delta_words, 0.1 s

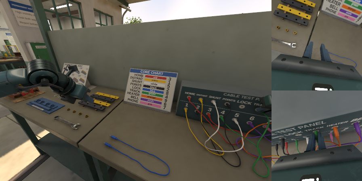R 624 289 379, 25 78 58, 92 0 -40, 10. L -225 237 387, 18 79 58, 95 0 -30, 26. Base. Camera 464, 0 43 90, 100 0 0

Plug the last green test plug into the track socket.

R right 5 away 9 tipaway 1 tipright 1 close 10 L right 1 down 1 away 2 tipaway 0
